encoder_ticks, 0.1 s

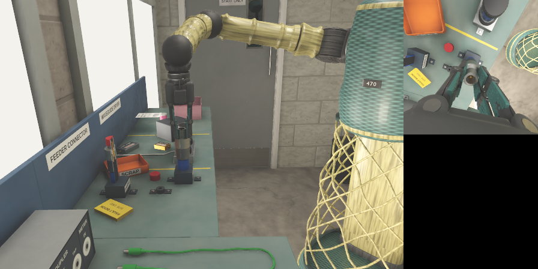R joints 107 47 68 93 101 81 166, 811 -283 168, -1 0 -100, -83 56 0, 25. Torso joints 689. Base. Camera 1304 413 449, -60 -73 -33, -77 64 -3
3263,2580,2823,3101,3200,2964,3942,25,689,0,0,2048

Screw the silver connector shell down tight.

3263,2579,2823,3099,3201,2964,3942,38,689,0,0,2048
